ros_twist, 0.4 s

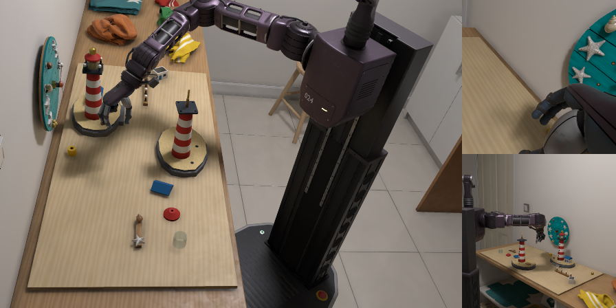R 558 -335 164, 3 23 -97, 99 -16 -1, 40, tips 13 13 104, 20 65 106, 5 66 105, -8 34 56, -18 33 50. Base. Camera 1092 648 1032, -55 -53 -64, -78 60 17

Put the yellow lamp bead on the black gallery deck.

twist: {linear: {x: 0.001, y: 0.001, z: 0.000}, angular: {x: 0.00, y: 0.00, z: 0.00}}
gripper: {position: 0.041}
thumb: {thumb_x: 0.000, thumb_y: 0.000, thumb_z: 0.000}
index: {index_x: 0.000, index_y: 0.000, index_z: 0.000}
middle: {middle_x: 0.000, middle_y: 0.000, middle_z: 0.000}
ring: {ring_x: 0.000, ring_y: 0.000, ring_z: 0.000}
little: {little_x: 0.000, little_y: 0.000, little_z: 0.000}
cmd_vel: {linear: {x: -0.011, y: -0.120}, angular: {z: 0.329}}
